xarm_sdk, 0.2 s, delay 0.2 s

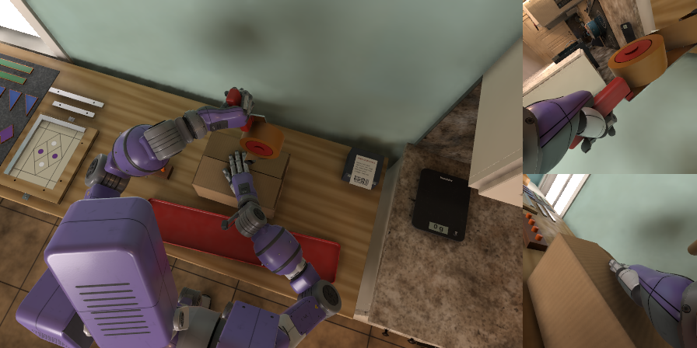R 492 -12 99, 34 10 -94, 79 51 34, 30, tips 54 105 74, 26 146 94, 4 154 101, -17 145 97. L 591 -5 523, 100 -3 -5, 3 100 4, 0, tips 35 -74 95, 20 -43 112, 5 -32 75, -8 -24 76. Base. Camera 159 -184 1219, 33 10 -94, 31 -95 1
right.set_servo_cartesian([491.5, -11.9, 99.1, 160.0, 5.4, 120.6])
right.set_gripper_position(265)
right.move_thumb(54.4, 104.8, 73.7)
right.move_index(26.2, 145.6, 94.5)
right.move_middle(4.5, 153.9, 101.3)
right.move_ring(-17.5, 144.7, 97.0)
left.set_servo_cartesian([590.6, -5.0, 522.7, 137.0, 86.4, 135.1])
left.set_gripper_position(0)
left.move_thumb(35.5, -74.1, 94.6)
left.move_index(20.2, -42.7, 112.0)
left.move_middle(5.3, -32.3, 74.6)
left.move_ring(-8.0, -24.0, 75.7)
base.move(0.0, 0.0, 0.0)

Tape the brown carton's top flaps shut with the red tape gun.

right.set_servo_cartesian([491.9, -12.7, 82.0, 160.3, 5.9, 120.6])
right.set_gripper_position(282)
right.move_thumb(56.3, 103.5, 74.9)
right.move_index(29.0, 148.4, 88.4)
right.move_middle(4.5, 153.4, 101.8)
right.move_ring(-17.4, 144.7, 97.6)
left.set_servo_cartesian([589.8, -85.1, 509.1, 108.0, 79.2, 106.0])
left.move_thumb(36.7, -89.9, 74.4)
left.move_index(19.9, -36.4, 108.4)
left.move_middle(5.2, -33.1, 69.4)
left.move_ring(-7.8, -22.8, 73.6)
base.move(0.0, 0.2, 0.0)
